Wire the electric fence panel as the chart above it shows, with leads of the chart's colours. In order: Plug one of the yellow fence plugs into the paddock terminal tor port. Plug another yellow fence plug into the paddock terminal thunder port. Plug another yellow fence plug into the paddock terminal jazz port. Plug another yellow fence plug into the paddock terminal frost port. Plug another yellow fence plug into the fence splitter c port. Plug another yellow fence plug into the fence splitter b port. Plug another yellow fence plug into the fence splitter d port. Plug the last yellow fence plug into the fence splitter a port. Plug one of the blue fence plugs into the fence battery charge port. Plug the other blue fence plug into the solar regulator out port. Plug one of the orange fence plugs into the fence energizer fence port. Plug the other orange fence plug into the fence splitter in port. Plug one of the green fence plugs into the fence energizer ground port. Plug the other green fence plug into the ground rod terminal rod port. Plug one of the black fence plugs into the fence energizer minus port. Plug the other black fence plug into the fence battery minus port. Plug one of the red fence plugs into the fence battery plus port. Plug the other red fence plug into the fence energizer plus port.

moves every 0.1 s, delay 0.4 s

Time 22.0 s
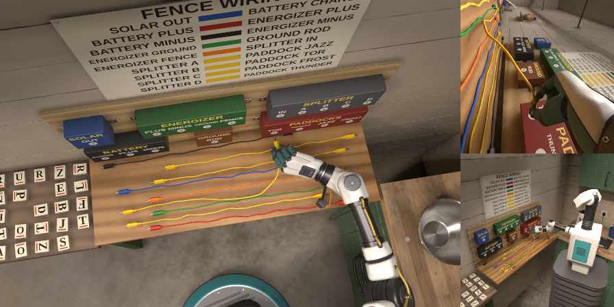C575 R537799330450541576417450473003t514534624i516559625m507545563r490543556l478542551e603777227

R497498507
R498498506
R498498504
R499498503
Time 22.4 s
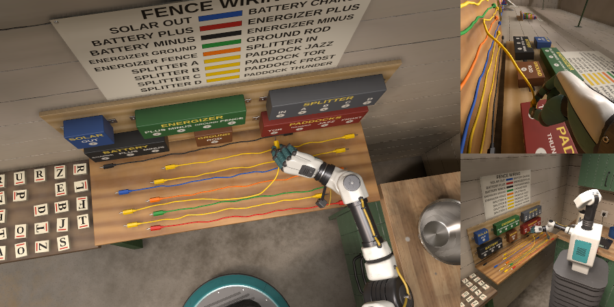C575 R537799332451542576417450475003t514534624i516559625m507545563r490543556l478542551e602778227

R498498503
R498498503
R499499503
R499498503
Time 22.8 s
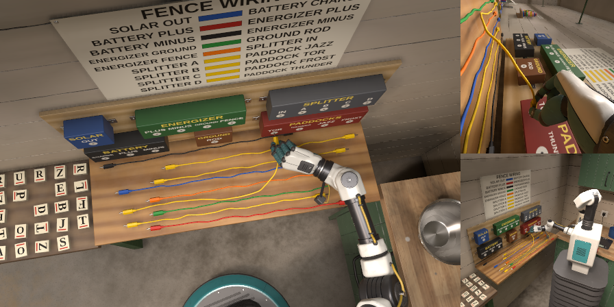C575 R537799334452543577417450475003t514534624i516559625m507545563r490543556l478542551e600779229

Rt501509497i501493498
Rt501511496i501491497
Rt500513496i501489497
Rt501515495i502487495
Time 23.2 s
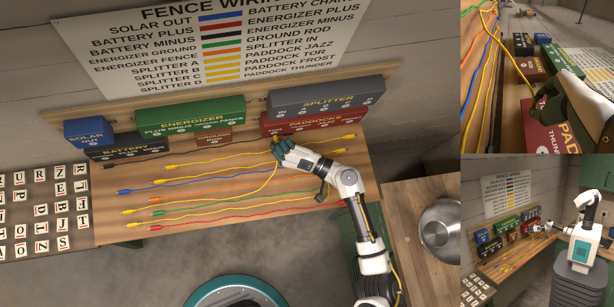C575 R537799336452543576417450475003t515534624i516559624m507545563r490543556l478542551e598779230

Rt501516494i502485494
Rt501518493i503483493
Rt501515495i502486495
R499499501t501521492i503481492
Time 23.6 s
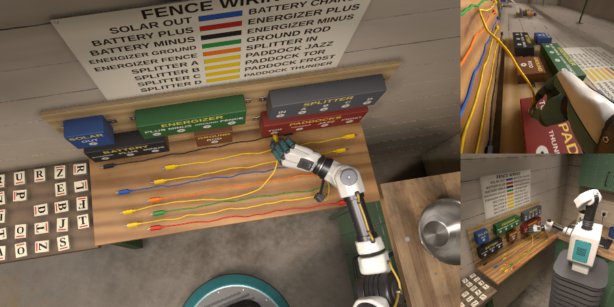C575 R537799336452543576417450475002t515535624i516559625m507545563r490543556l478542551e598779230

R498499504t503532485i505471485l500500501
R497498508t504534483i507469483
R497498509
R497499509i506468483l501500500
